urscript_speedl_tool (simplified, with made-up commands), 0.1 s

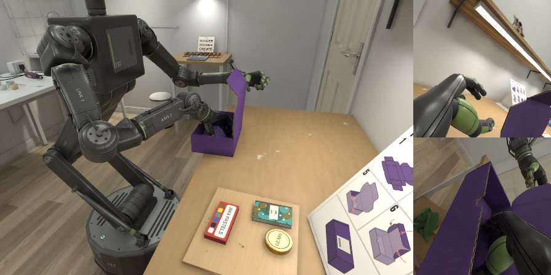R 54 447 793, 40 90 -17, 47 -5 88, 82, tips 8 -3 123, 17 93 125, 4 94 125, -13 94 122, -28 96 107. L 203 300 988, -12 22 -97, -87 45 21, 46, tips 15 -16 124, 23 -77 125, 6 -77 125, -10 -41 66, -22 -39 59. Base. Camera 1241, -1 48 88, 100 1 0

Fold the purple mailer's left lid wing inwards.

right: speedl(in_tool([0.000, 0.000, 0.000, 0.00, 0.00, 0.00]), a=5)
right: rq_move(46)
right: set_thumb([0.000, 0.000, 0.000])
right: set_index([0.000, 0.000, 0.000])
right: set_middle([0.000, 0.000, 0.000])
right: set_ring([0.000, 0.000, 0.000])
right: set_little([0.000, 0.000, 0.000])
left: speedl(in_tool([-0.103, -0.027, 0.055, -0.27, 0.13, -1.39]), a=5)
left: rq_move(129)
left: set_thumb([0.000, 0.000, 0.000])
left: set_index([0.000, 0.000, 0.000])
left: set_middle([0.000, 0.000, 0.000])
left: set_ring([0.000, 0.000, 0.000])
left: set_little([0.000, 0.000, 0.000])
set_base([0.000, 0.000, 0.00])
